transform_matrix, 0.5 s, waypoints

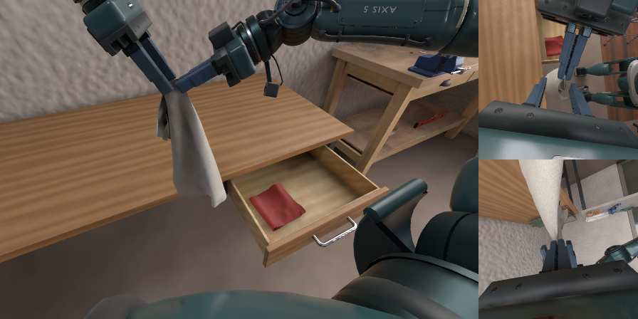R 466 -128 1150, 32 84 -45, -94 35 -1, 3. L 484 -101 1156, -16 -40 -90, -94 35 1, 44. Base. Head -29 43. Camera 102 -40 1303, 64 -35 -68, -48 -88 0
right matrix: -0.150 -0.936 0.317 0.466 -0.423 0.351 0.836 -0.128 -0.894 -0.008 -0.449 1.150; gripper: 0.003
left matrix: -0.316 -0.935 -0.159 0.484 -0.844 0.354 -0.403 -0.101 0.434 0.007 -0.901 1.156; gripper: 0.044
base: 0.000 0.000 0.000
head: -0.499 0.749

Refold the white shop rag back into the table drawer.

right matrix: -0.150 -0.937 0.317 0.466 -0.423 0.350 0.836 -0.128 -0.894 -0.008 -0.448 1.150; gripper: 0.005
left matrix: -0.316 -0.935 -0.159 0.481 -0.844 0.354 -0.404 -0.108 0.434 0.006 -0.901 1.138
